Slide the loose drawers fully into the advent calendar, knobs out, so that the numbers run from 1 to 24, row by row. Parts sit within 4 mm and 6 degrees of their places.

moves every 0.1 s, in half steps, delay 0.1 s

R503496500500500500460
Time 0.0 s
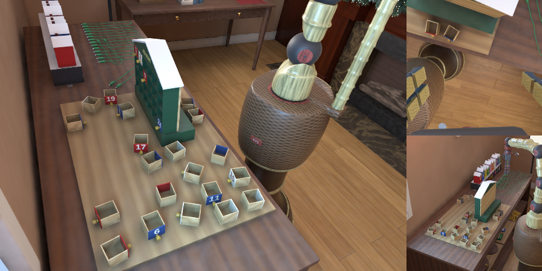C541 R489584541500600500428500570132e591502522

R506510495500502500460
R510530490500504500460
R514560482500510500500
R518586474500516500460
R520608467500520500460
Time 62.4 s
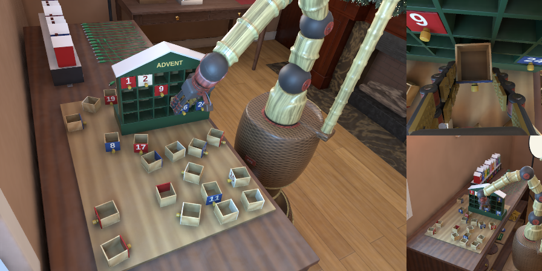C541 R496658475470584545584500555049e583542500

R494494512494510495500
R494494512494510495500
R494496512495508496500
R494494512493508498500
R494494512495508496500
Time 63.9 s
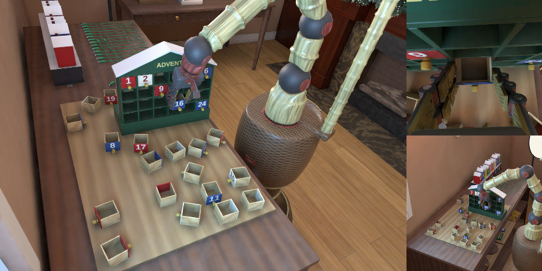C541 R492656479482591538591501542054e580541502

hold
hold
R508496491
R516498475
R522498460
R523498455
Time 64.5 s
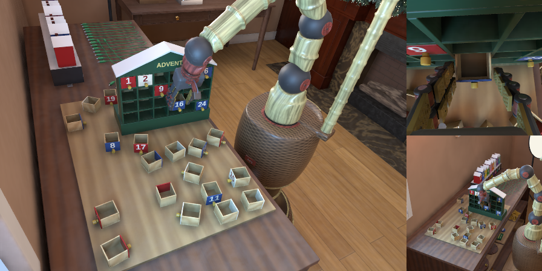C541 R493656477482591538591501543059e581541501

R523496465
R523496487
R521496511
R518496527
R507496535
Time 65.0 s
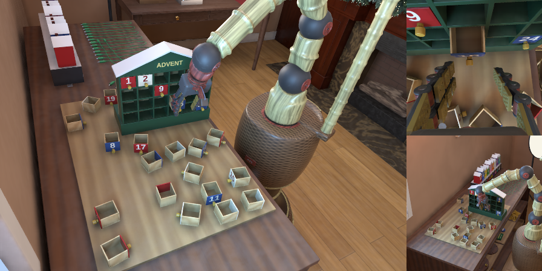C541 R499656471481591538591501542059e583541500

R493496540
R484496542
R485496537
R489496529502500499500
R495496519
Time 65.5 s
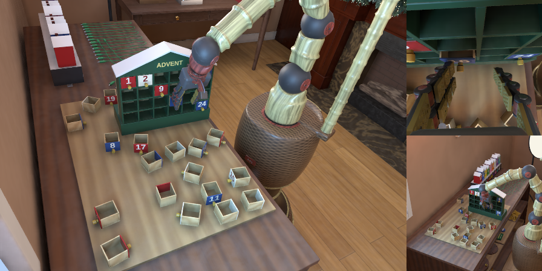C541 R497656480482591537591501543059e584540504

R496496511
R499496506
hold
hold
R500498500
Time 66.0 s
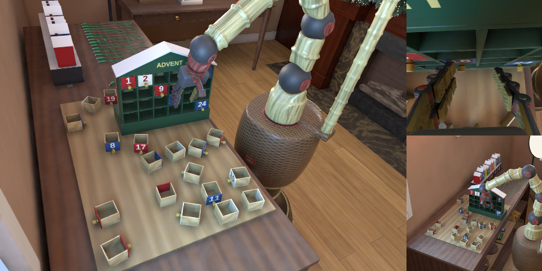C541 R497656482482591538590500543059e584540505

R509498483
R523500457498498501500
R540508431500478500500
R554520416500454500500
R563530414500436500500
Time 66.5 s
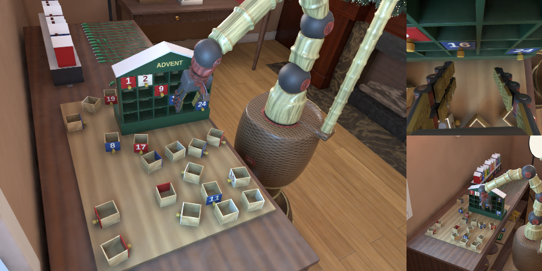C541 R500657474480591537588500547059e585540503

R566536419500428500500
R564538423499426498500
R561540425498432497500
R550534437498450497500
R537524454497468500500
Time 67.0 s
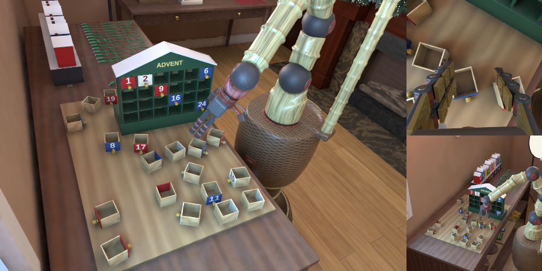C541 R516666453463590521547499589059e594540503

R520512477
R508504494
hold
R500498503499500498500
hold
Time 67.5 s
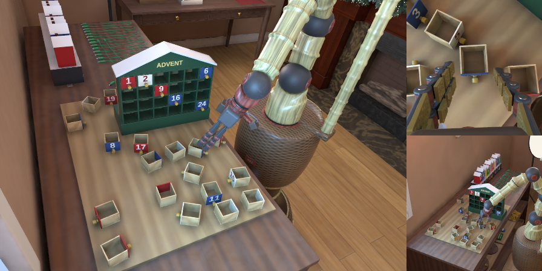C541 R521670446460591514534500594059e595541502

hold
R492508506500498500500
R486520508
R485538509500496500500
R488546507
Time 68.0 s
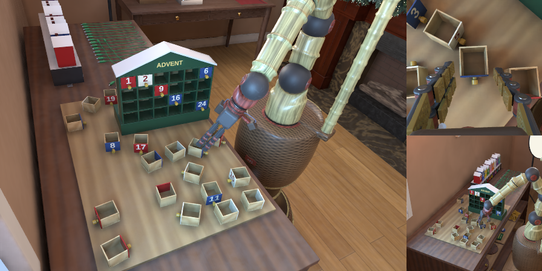C541 R520672447460591514533500594059e594541501

R495544506
R500532503500500500486
R502518503
R500506503
R500500503
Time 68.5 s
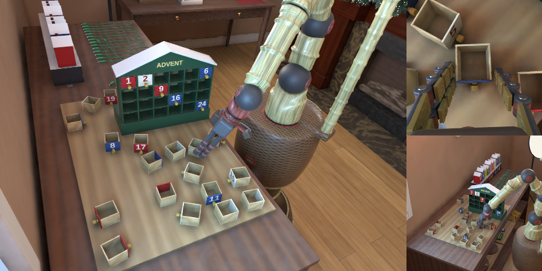C541 R518682447460591514532499595059e590544496

hold
hold
R500494503
R500474503498502501500
R494450505500506503500
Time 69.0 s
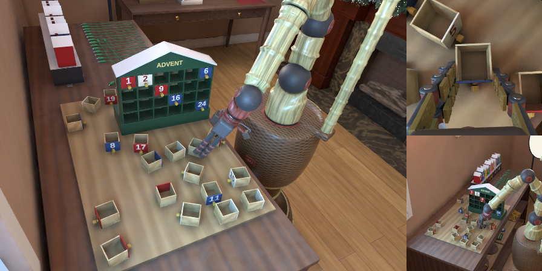C541 R518682447460591514532499595049e589545496

R470424510502522506494
R445412517505538509500
R417426523506552511500
R401454528510558513500
R394498536513560513500
